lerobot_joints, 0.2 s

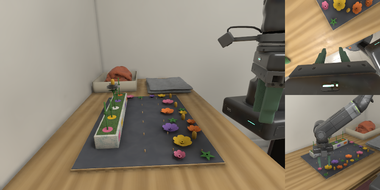R joints -49 26 97 0 57 82, 384 274 166, 0 0 -100, -54 -84 0, 43. Torso joints 441. Camera 673 522 309, -14 -94 -33, -99 16 -3
{"j1.pos": -49.0, "j2.pos": 26.3, "j3.pos": 97.0, "j4.pos": 0.1, "j5.pos": 56.7, "j6.pos": 81.8, "grip.pos": 39, "t1.pos": 441.0}

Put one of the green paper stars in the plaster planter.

{"j1.pos": -43.9, "j2.pos": 30.4, "j3.pos": 98.0, "j4.pos": 0.1, "j5.pos": 51.7, "j6.pos": 83.2, "grip.pos": 39, "t1.pos": 441.0}
